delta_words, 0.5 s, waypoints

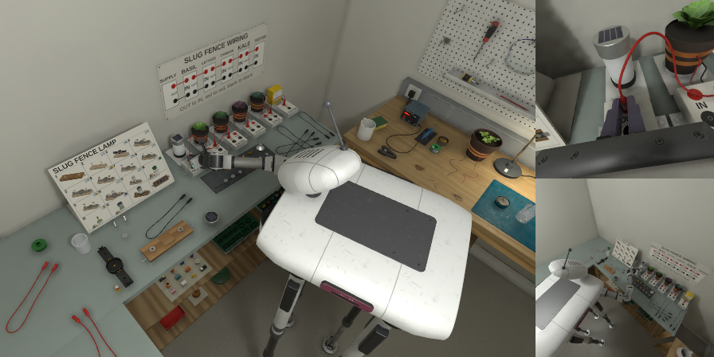R -254 1260 1184, -60 55 58, 69 0 72, 10. Base. Camera 2166, 7 76 65, 100 -9 0

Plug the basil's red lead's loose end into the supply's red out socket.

R left 1 down 13 away 1 tipaway 0 close 10 B500500500
